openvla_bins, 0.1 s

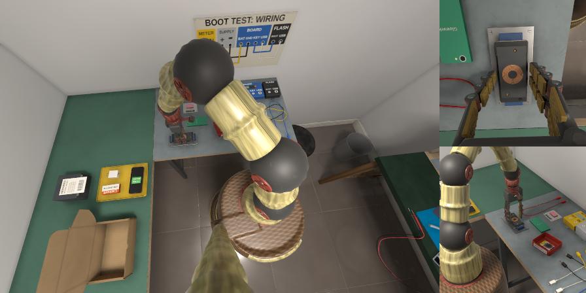R -213 -61 923, 0 39 92, 12 92 -38, 62. Camera 878, 0 -38 -92

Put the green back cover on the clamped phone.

129 126 125 128 128 128 120
